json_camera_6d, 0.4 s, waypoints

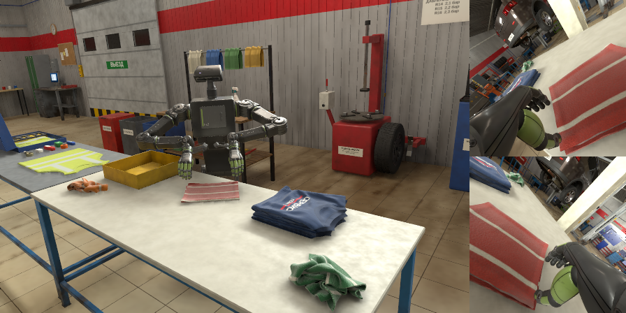R -255 112 1949, 5 100 3, -4 3 -100, 60, tips 15 9 124, 21 84 125, 4 84 125, -13 85 121, -28 87 109. L -3 97 1946, 8 100 4, -6 -3 100, 60, tips 15 -9 124, 21 -84 125, 4 -84 125, -12 -85 122, -27 -87 109. Base. Camera 729, -6 -96 -29
{"right": {"position": [-0.255, 0.112, 1.949], "rotation": [0.998, -0.046, -0.038, -0.036, 0.032, -0.999], "gripper": 0.060, "thumb": [0.015, 0.009, 0.124], "index": [0.021, 0.084, 0.125], "middle": [0.004, 0.084, 0.125], "ring": [-0.013, 0.085, 0.121], "little": [-0.028, 0.087, 0.109]}, "left": {"position": [-0.003, 0.097, 1.946], "rotation": [-0.995, 0.081, -0.058, -0.061, -0.032, 0.998], "gripper": 0.060, "thumb": [0.015, -0.009, 0.124], "index": [0.021, -0.084, 0.125], "middle": [0.004, -0.084, 0.125], "ring": [-0.012, -0.085, 0.122], "little": [-0.027, -0.087, 0.109]}, "base": [0.000, 0.000, 0.000]}

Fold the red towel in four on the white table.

{"right": {"position": [-0.219, 0.015, 1.854], "rotation": [0.996, -0.036, -0.085, -0.078, 0.146, -0.986], "gripper": 0.065, "thumb": [0.015, 0.007, 0.124], "index": [0.021, 0.087, 0.125], "middle": [0.004, 0.087, 0.125], "ring": [-0.013, 0.087, 0.121], "little": [-0.028, 0.090, 0.109]}, "left": {"position": [0.035, 0.012, 1.820], "rotation": [-0.983, 0.014, 0.183, 0.178, -0.161, 0.971], "gripper": 0.065, "thumb": [0.015, -0.007, 0.124], "index": [0.021, -0.087, 0.125], "middle": [0.004, -0.087, 0.125], "ring": [-0.012, -0.088, 0.122], "little": [-0.027, -0.089, 0.109]}, "base": [0.000, 0.000, 0.000]}
